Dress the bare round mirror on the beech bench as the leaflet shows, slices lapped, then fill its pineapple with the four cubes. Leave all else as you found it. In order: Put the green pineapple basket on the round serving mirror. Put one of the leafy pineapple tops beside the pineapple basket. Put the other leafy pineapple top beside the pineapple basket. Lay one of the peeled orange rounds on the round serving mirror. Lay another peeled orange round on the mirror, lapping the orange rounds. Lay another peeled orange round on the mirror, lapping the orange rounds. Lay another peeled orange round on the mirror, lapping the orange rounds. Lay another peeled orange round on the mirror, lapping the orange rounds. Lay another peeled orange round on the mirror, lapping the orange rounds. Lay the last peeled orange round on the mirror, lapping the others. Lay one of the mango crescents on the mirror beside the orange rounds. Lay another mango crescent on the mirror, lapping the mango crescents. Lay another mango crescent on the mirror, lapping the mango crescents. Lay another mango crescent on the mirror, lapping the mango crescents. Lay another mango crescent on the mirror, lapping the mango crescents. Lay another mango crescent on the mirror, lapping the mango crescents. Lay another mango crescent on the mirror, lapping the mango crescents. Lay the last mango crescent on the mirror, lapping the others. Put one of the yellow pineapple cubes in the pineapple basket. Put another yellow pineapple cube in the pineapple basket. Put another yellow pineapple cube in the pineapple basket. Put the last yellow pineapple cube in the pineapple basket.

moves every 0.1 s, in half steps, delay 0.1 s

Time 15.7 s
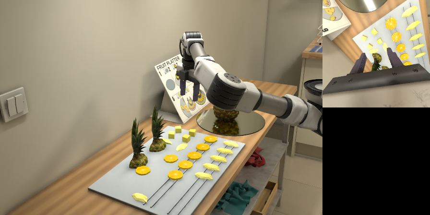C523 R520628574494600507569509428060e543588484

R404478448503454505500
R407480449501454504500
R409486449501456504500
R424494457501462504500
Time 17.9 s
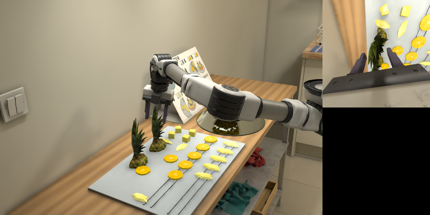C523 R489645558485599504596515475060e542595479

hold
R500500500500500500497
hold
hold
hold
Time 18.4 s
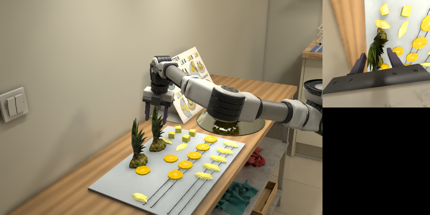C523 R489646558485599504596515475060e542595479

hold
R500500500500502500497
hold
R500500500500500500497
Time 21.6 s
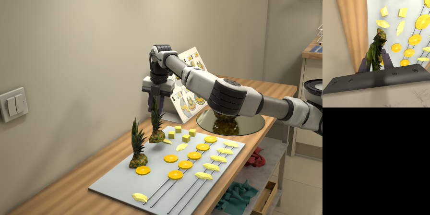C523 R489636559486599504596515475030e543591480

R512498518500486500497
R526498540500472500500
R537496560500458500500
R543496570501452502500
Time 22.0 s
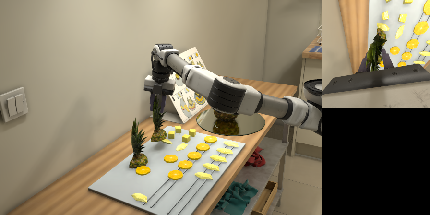C523 R491636562486599502598515484030e543589483

R547494575501448502500e490492562
R551494577500446500500e487506568
R552496579500444500500
R550496580500444500500
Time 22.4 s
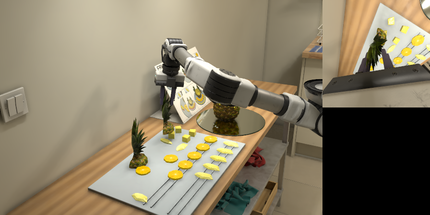C523 R501635577485599497597515520030e541588496

R552494579501444502500
R551494577503446501500
R552494579503446501500
R550494580500444500500
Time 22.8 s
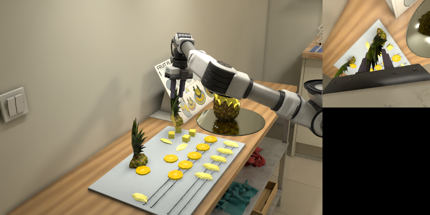C523 R511634593488599492582515556030e542585512

R552496579500444500500
R552496579500444500497
R552496579501446502500
R552496579501446502500
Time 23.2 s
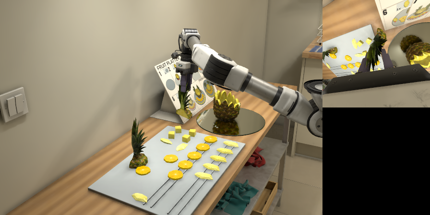C523 R522633609492599487553515583030e545585529

R553498577501446502500
R553500577502444499500
R553502580502444499500
R553504580500444500500
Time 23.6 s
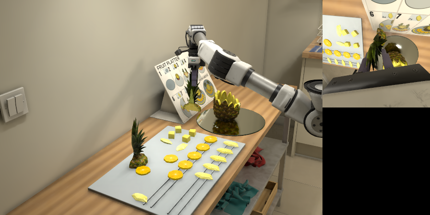C523 R533633625497599485517515597030e552586547

R557508575500446500500
R562512572501446502500
R571516561501446502500
R582518549501448502500
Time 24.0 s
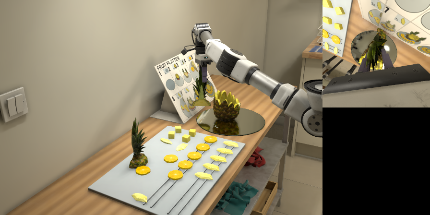C523 R544634641503599485478515597030e562590563

R581522533500456500500
R573530519500464500500
R548540511500478500500
R525544505500488500500
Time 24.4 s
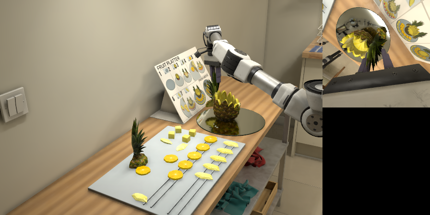C523 R561639649507599487449515585030e565591567

R508538502
R502528499
R500514500
R500506500500500500511
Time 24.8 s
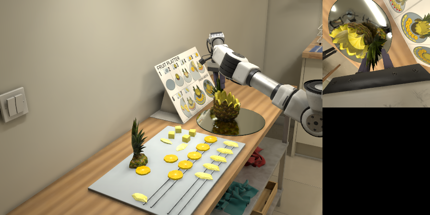C523 R564647649508599487444515582030e564594567

hold
hold
hold
hold
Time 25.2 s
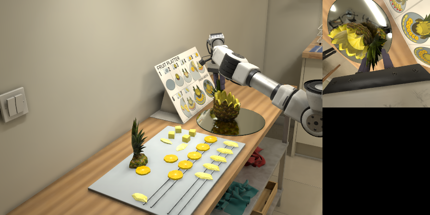C523 R564648649508599487444515582037e563594567

hold
hold
hold
R500474500
R500448500
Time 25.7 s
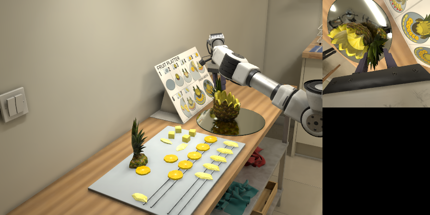C523 R564648649508599487444515582041e563594567

R500426500
R498420497
R482422476503496501500
R464434452503492501519
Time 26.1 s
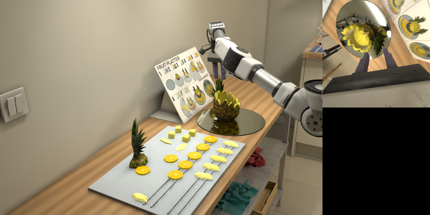C523 R563633649508599488444515582041e567589568

R446454428504488502500
R436472417504486502500
R432484411505484504500
R432490411505484504500e450486401
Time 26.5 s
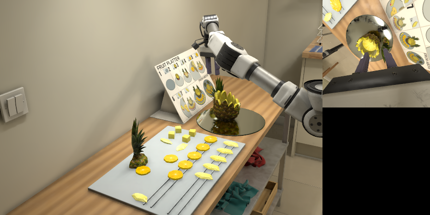C523 R552624634507599492437511577046e559582553

R432496411503486505500e451502403
R431498409502486503500
R431498409502486503500
R431498409503484505500e470512410
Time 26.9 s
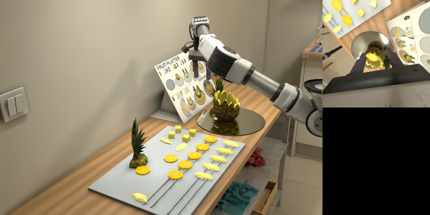C523 R538623616505600495429507570060e549580533

R432496411503484505500e473520412
R431498409504484502500
R431498409503486505500
R432496408503486505500
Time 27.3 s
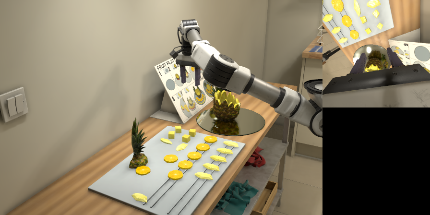C523 R524623597502600499421502562060e544582514

R432496411503486505500
R431498409503484505500
R431498409503484505500
R432498408502484506500
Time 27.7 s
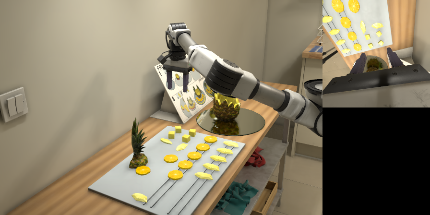C523 R509622578498600502415497553060e544581498

R431496409502486506500
R431496409502486506500
R431498409503486505500e507510452
R432498408502484506500e506514455
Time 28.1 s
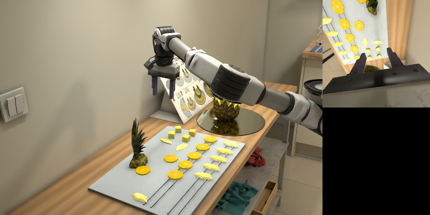C523 R495621560494600503410493544060e546582485

R432498408502484506500e509512458
R431498409502484506500
R432502411502486506500
R436504413502486506500
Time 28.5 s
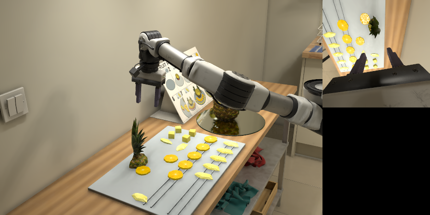C523 R481621541489599504406489533060e547584477

R446510425501488504500
R457514442501490504500
R476512470
hold
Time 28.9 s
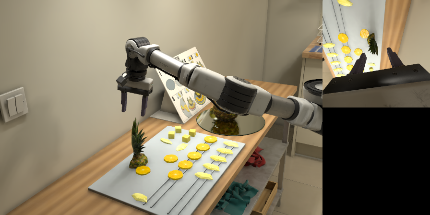C523 R470623527486599504405485526060e548586473

hold
hold
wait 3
R499518503500496500500
R500538507500494500500
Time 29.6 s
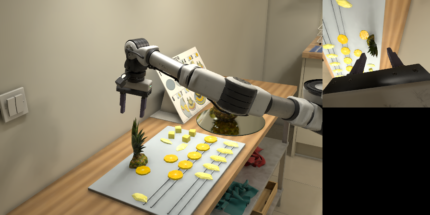C523 R470623527486599504405485526060e548587472

R499558506500494500500
R499566503
R500568500
R500566500
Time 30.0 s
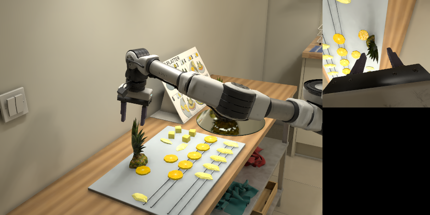C523 R470634528486599503404485522060e547591470

R500554500
R500540500
R500522500
hold
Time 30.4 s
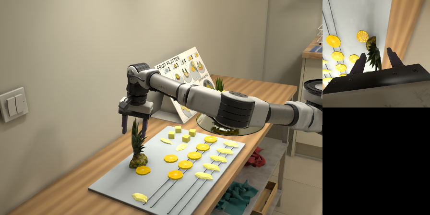C523 R470645528486599503404485522060e546596468

hold
R500498500500500500497
hold
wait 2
R500500500500500500497
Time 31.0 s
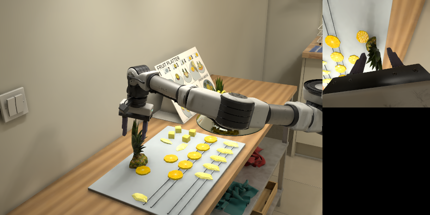C523 R470646528486599503404485522058e546596468

hold
R500500500500500500497
hold
R500500500500500500497
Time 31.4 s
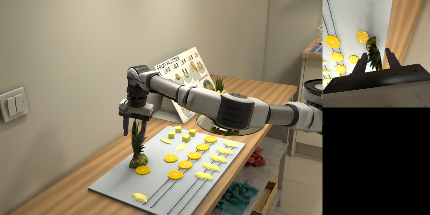C523 R470646528486599503404485522052e546596468

hold
R500500500500500500497
hold
R500500500500500500497
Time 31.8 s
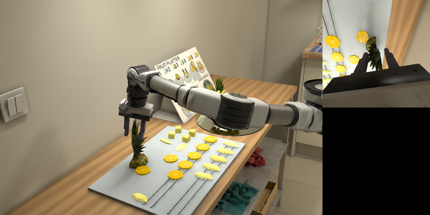C523 R470646528486599503404485522046e546596468

hold
R500500500500500500497
hold
R500500500500500500497
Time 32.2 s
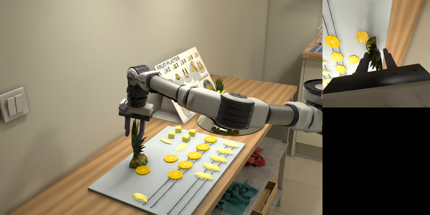C523 R470646528486599503404485522040e546596468

hold
R500500500500500500497
hold
R500500500500500500497
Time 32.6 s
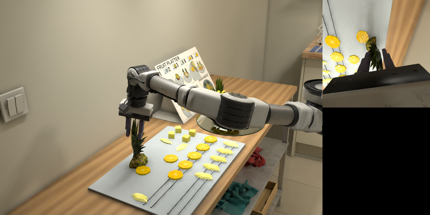C523 R470646528486599503404485522034e546596468

hold
R500500500500500500497
hold
R500500500500500500497
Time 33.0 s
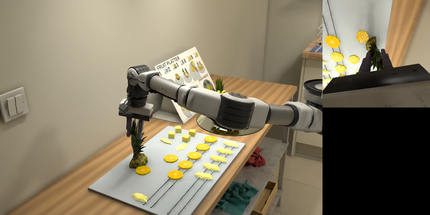C523 R470646528486599503404485522028e546596468

hold
R500500500500500500497
hold
R500500500500500500497
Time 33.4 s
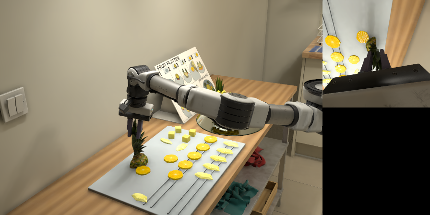C523 R470646528486599503404485522022e546596468

hold
R500500500500500500497
hold
R500498500500500500497
R500482500500500500497
R500464500500500500497
